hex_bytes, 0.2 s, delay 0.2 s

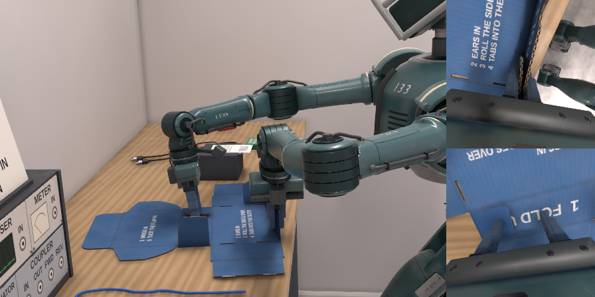R -92 569 1466, 14 99 -8, 0 -8 -100, 68. L 89 562 1359, 0 97 26, 100 -1 1, 9. Base. Camera 595, -1 28 96, 100 5 0

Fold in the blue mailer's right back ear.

7BC6597B8861859817D5A800800800800800800FFF800800800
